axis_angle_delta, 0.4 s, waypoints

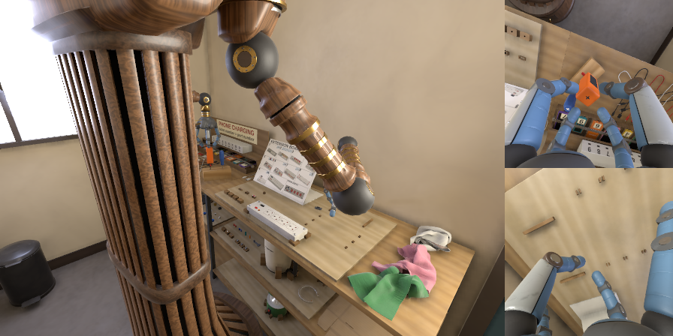R 619 -338 108, 0 0 -100, -16 99 0, 25, tips 0 -23 179, 145 0 159, 0 22 178, -145 0 159. L 578 529 250, -1 -2 -100, -80 60 -1, 58, tips 0 39 179, 39 0 178, 0 -39 179, -38 0 178. Camera -393 -626 677, 72 58 -37, 63 -78 0

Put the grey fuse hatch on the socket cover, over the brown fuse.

right position: 3.5 10.7 -2.6; rotation: -0.13 0.13 0.98 0.5; gripper: 2.6; thumb: 0.0 0.0 0.0; index: 0.2 0.0 -0.2; middle: 0.0 0.1 0.0; ring: -0.1 0.0 -0.1
left position: 0.0 0.0 0.0; gripper: 5.9; thumb: 0.0 0.0 0.0; index: 0.0 0.0 0.0; middle: 0.0 0.0 0.0; ring: 0.0 0.0 0.0
